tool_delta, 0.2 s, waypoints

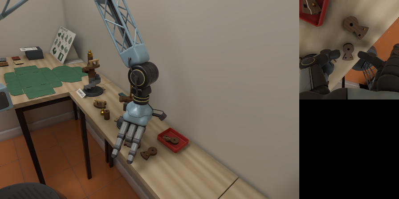R -10 517 558, -4 100 -8, -35 -8 -93, 48, tips 0 -37 158, 30 125 157, 0 35 161, -30 122 159. Camera 550, 4 50 86, 100 -9 0

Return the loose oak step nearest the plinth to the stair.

R502499517500500499499t500501500i500500500m500499500r500502498
